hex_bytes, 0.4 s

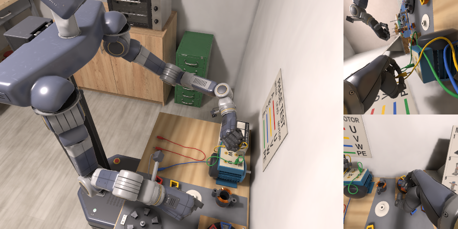R 71 734 303, 38 84 39, 83 -12 -55, 9, tips 17 30 106, 18 64 108, 6 44 74, -10 41 66, -21 39 60. L 278 737 497, 65 42 -63, 67 8 74, 0, tips 18 -35 106, 19 -56 108, 6 -45 63, -10 -43 56, -22 -42 51. Base. Camera 1743, 1 74 67, 100 -1 0

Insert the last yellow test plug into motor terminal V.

800800800800800800E7D800800800800800800800800800800800800800800800823802823800800800FFF800800800800800800800800800800800800800800800800800800
